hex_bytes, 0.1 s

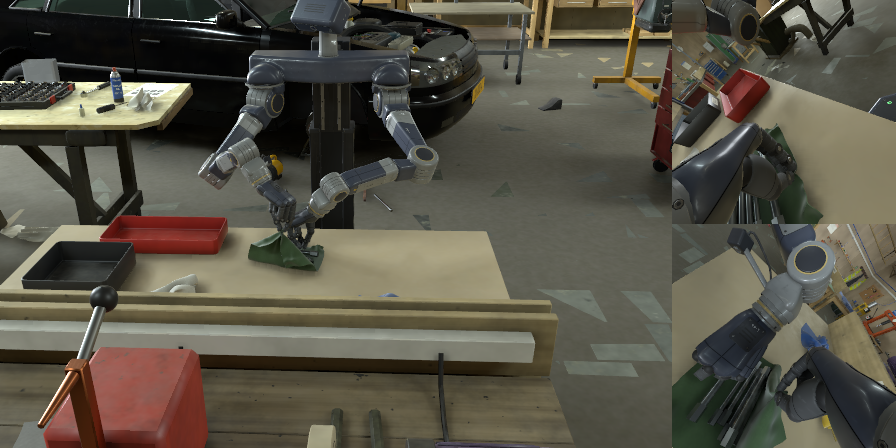R -161 806 1693, -5 99 -15, 95 0 -32, 0, tips 15 40 123, 16 54 124, 7 45 63, -11 43 56, -22 42 51. L -116 909 1792, -2 100 -1, 94 1 -35, 0, tips 14 -36 124, 24 -45 124, 6 -46 124, -10 -43 56, -22 -41 51. Base. Camera 1744, 0 43 90, 100 1 0

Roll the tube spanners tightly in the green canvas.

7E28078038108607FCFFF8008008008008008008008008008008008008008008007EB7F97E48017CE7F5FFF800800800800800800800800800800800800800800800800800800
